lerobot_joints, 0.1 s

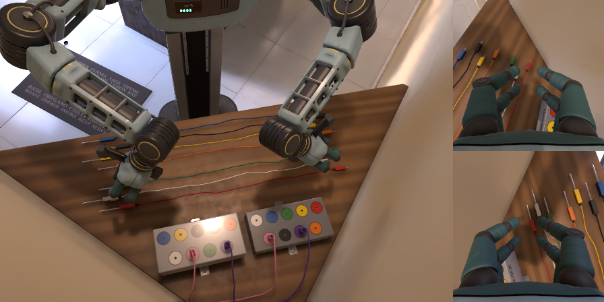R joints 111 33 -120 90 -93 94 71, 526 -277 143, 3 -51 -86, -94 29 -20, 26, tips 19 -21 131, 19 21 131, -19 21 131, -19 -21 131. L joints 104 15 -121 73 -94 107 71, 538 236 149, -4 71 -70, 94 26 22, 25, tips 19 21 131, 19 -21 131, -19 -21 131, -19 21 131. Torso joints 740. Base. Camera 819 -126 906, -40 13 -91, 22 98 5
{"right_j1.pos": 110.5, "right_j2.pos": 33.4, "right_j3.pos": -120.5, "right_j4.pos": 89.5, "right_j5.pos": -93.2, "right_j6.pos": 94.3, "right_j7.pos": 71.4, "right_grip.pos": 23, "right_thumb_x.pos": 18.6, "right_thumb_y.pos": -21.0, "right_thumb_z.pos": 131.3, "right_index_x.pos": 18.6, "right_index_y.pos": 21.0, "right_index_z.pos": 131.2, "right_middle_x.pos": -18.6, "right_middle_y.pos": 21.1, "right_middle_z.pos": 131.0, "right_ring_x.pos": -18.6, "right_ring_y.pos": -21.4, "right_ring_z.pos": 131.0, "left_j1.pos": 104.2, "left_j2.pos": 14.9, "left_j3.pos": -120.7, "left_j4.pos": 72.5, "left_j5.pos": -94.4, "left_j6.pos": 106.6, "left_j7.pos": 71.4, "left_grip.pos": 23, "left_thumb_x.pos": 18.6, "left_thumb_y.pos": 20.6, "left_thumb_z.pos": 130.9, "left_index_x.pos": 18.6, "left_index_y.pos": -20.9, "left_index_z.pos": 131.0, "left_middle_x.pos": -18.6, "left_middle_y.pos": -21.2, "left_middle_z.pos": 130.9, "left_ring_x.pos": -18.6, "left_ring_y.pos": 21.1, "left_ring_z.pos": 130.7, "t1.pos": 740.4, "forward.pos": 0.0, "left.pos": 0.0, "turn_left.pos": 0.0}

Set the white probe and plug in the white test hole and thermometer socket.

{"right_j1.pos": 108.6, "right_j2.pos": 32.1, "right_j3.pos": -124.7, "right_j4.pos": 89.8, "right_j5.pos": -96.3, "right_j6.pos": 96.3, "right_j7.pos": 64.4, "right_grip.pos": 23, "right_thumb_x.pos": 18.6, "right_thumb_y.pos": -21.5, "right_thumb_z.pos": 131.6, "right_index_x.pos": 18.6, "right_index_y.pos": 20.8, "right_index_z.pos": 131.6, "right_middle_x.pos": -18.6, "right_middle_y.pos": 21.1, "right_middle_z.pos": 130.9, "right_ring_x.pos": -18.6, "right_ring_y.pos": -21.0, "right_ring_z.pos": 131.0, "left_j1.pos": 101.9, "left_j2.pos": 12.6, "left_j3.pos": -125.2, "left_j4.pos": 74.5, "left_j5.pos": -97.1, "left_j6.pos": 107.7, "left_j7.pos": 66.8, "left_grip.pos": 22, "left_thumb_x.pos": 18.6, "left_thumb_y.pos": 20.8, "left_thumb_z.pos": 131.0, "left_index_x.pos": 18.6, "left_index_y.pos": -20.7, "left_index_z.pos": 131.2, "left_middle_x.pos": -18.6, "left_middle_y.pos": -21.4, "left_middle_z.pos": 130.7, "left_ring_x.pos": -18.6, "left_ring_y.pos": 21.1, "left_ring_z.pos": 130.4, "t1.pos": 740.4, "forward.pos": -0.1, "left.pos": -0.1, "turn_left.pos": 0.0}
